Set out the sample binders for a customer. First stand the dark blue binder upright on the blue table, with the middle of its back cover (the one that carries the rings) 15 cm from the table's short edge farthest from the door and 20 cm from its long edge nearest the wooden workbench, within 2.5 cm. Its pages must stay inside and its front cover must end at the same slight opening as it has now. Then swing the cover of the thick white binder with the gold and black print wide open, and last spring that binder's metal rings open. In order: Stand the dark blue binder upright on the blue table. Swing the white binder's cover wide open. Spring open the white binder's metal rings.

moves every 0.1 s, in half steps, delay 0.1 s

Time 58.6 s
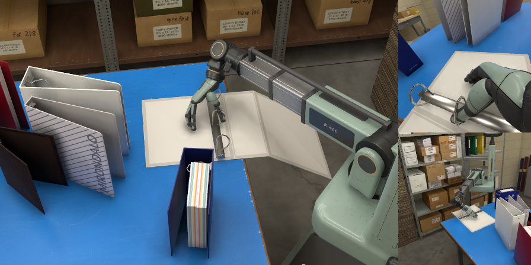C549 R506865573527574439404518478083t517505627i521601625m507605624r496608619e534822595

Rt499475494r472507498
Rt499485496
Rt499491497m498500500r471501500
Rt497493497m498500500r472498502
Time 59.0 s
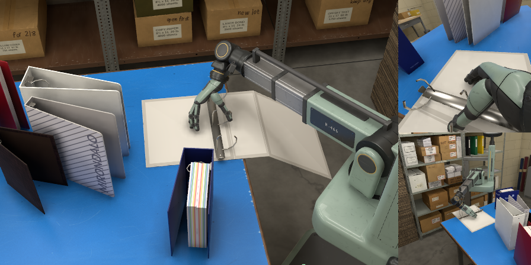C549 R508866573525575439403516479095t517491624i521601625m508601625r497616616e537823594

R498524499r472495503
R499520502499498483500t495494498r473494503
R499516502499496486500t495495498r473491504
R500510500498496487500t494496498r474488505
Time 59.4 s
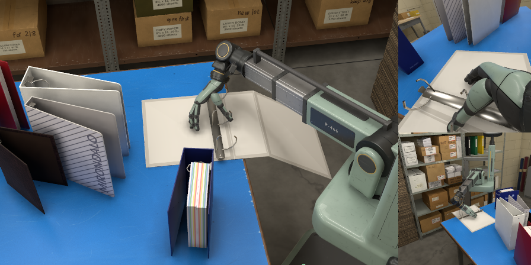C549 R508866573525575439403515480096t518489623i521601625m508601625r497616616e537823594

R502506501498496490500t494497498r475487505
R503504503499498492500t494497499m498501500r477485505
R502502504499498492500t494498499m498501500r479483506
R502498507500500494500t495499499m498500500r481482506
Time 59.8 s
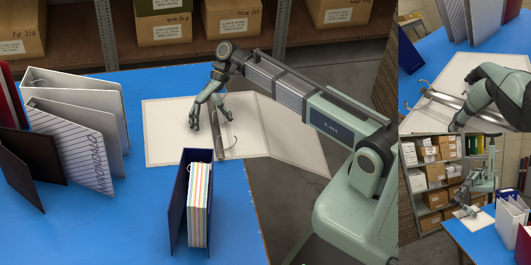C549 R508865573524575438403513478096t515489623i521601625m506601625r492615618e538822594

R502498507500500494500r483479506
R505498507500500494500t499500500r491485504
R506498508500500494500t501508502i500496501m500498500r501489502
R510500506t502512503i500494501m500497500r505493500
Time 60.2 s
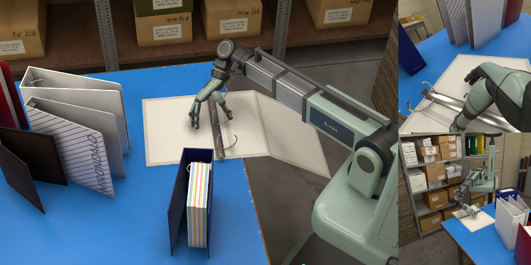C549 R508863573522575438403510478096t513490623i521601625m504601625r482608621e539821594

R515500504t501508502i500497501m500498500
R517502501500500494500t501497499i500504499m500502500
R517502501i500505499
Rm500502500
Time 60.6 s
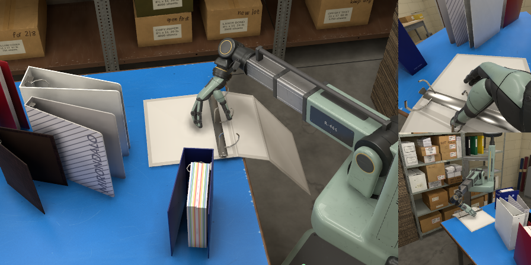C549 R510863574523575438403512478085t515498626i521598626m504599625r488603621e540821595

hold
Rt500499500r500498501
hold
hold
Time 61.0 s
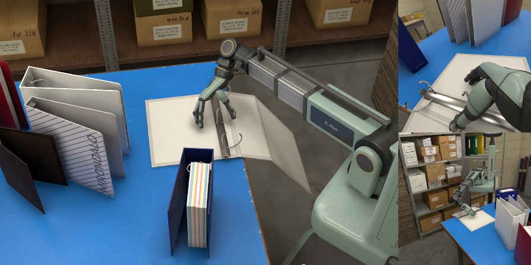C549 R511863574524575438403513478094t515492624i521601625m504601625r488601622e541821595

R492498501
R483494504r499500500
R475482511
R473470519r500501500
R474452531
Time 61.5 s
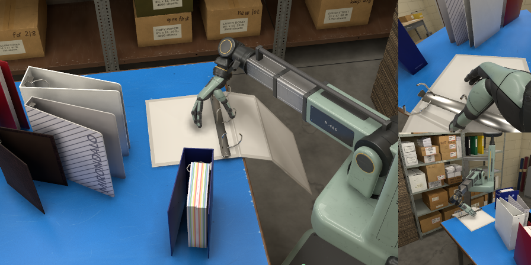C549 R510862574524575438403513478094t515492624i521601625m504601625r487601622e539820595

R475438539
R478424544
R481412544
R485398540
